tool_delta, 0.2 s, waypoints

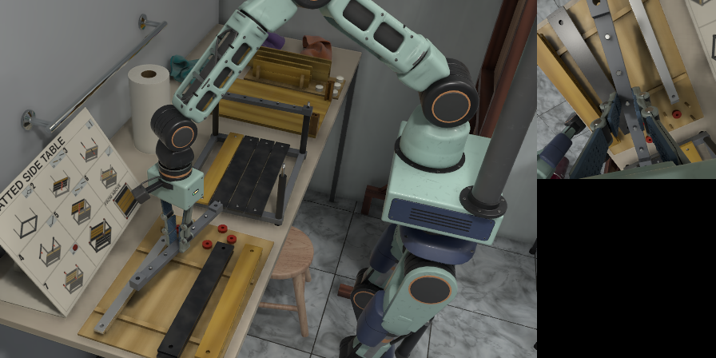R -132 900 894, 0 100 -1, -86 0 52, 21. Camera 1049, 4 63 78, 100 -7 0

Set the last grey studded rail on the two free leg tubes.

R469507487500500518490
